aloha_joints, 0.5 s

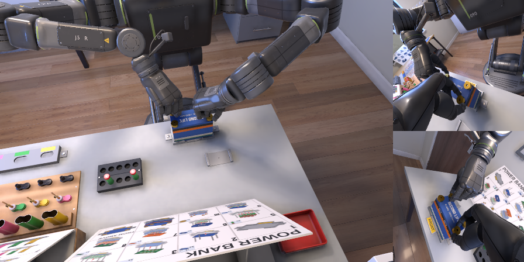R joints 129 39 -109 131 73 -56 66, 413 -52 103, 0 0 -100, 82 57 0, 7, tips 15 32 124, 15 63 125, 6 44 65, -10 41 58, -21 41 53. L joints 117 30 -104 89 140 -73 -75, 455 53 103, 0 1 -100, 57 82 0, 8, tips 15 -30 125, 16 -63 125, 6 -44 66, -10 -40 59, -21 -40 53. Torso joints 174. Base. Camera 899 -52 669, -57 8 -82, 19 98 -3
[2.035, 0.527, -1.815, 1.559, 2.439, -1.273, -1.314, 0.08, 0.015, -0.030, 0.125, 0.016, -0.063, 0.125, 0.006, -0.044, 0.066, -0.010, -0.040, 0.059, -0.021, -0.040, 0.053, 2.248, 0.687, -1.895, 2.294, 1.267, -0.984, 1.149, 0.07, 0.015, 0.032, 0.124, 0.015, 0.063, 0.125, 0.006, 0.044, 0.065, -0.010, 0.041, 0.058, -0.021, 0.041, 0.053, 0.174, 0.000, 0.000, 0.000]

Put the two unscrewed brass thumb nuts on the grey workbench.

[2.275, 0.660, -2.070, 1.894, 2.238, -0.709, -0.525, 0.00, 0.015, -0.037, 0.123, 0.017, -0.055, 0.123, 0.006, -0.044, 0.064, -0.011, -0.043, 0.057, -0.021, -0.041, 0.052, 2.094, 0.775, -1.795, 2.074, 1.879, -0.833, -0.136, 0.00, 0.015, 0.042, 0.122, 0.016, 0.054, 0.123, 0.006, 0.045, 0.063, -0.011, 0.043, 0.057, -0.021, 0.041, 0.052, 0.174, 0.000, 0.000, 0.000]
